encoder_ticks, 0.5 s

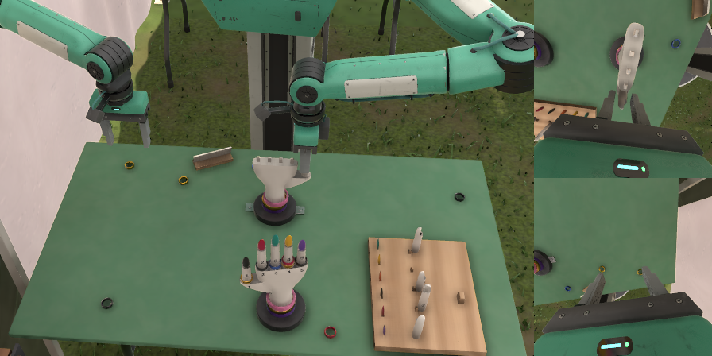R joints 83 61 -96 129 -100 82 -115, 431 -256 175, -1 1 -100, 5 -100 -1, 70. L joints 86 40 -103 127 -103 79 3, 422 127 158, 1 0 -100, -100 -7 -1, 29. Torso joints 667. Base. Camera 1388 207 1094, -69 -12 -71, -16 99 -1
2988,2746,952,3516,907,2980,745,70,3025,2499,876,3491,880,2952,2082,29,667,0,0,2048

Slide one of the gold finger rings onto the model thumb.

2916,2683,934,3534,818,2958,1045,43,3080,2531,913,3485,963,2985,2029,29,668,0,0,2048
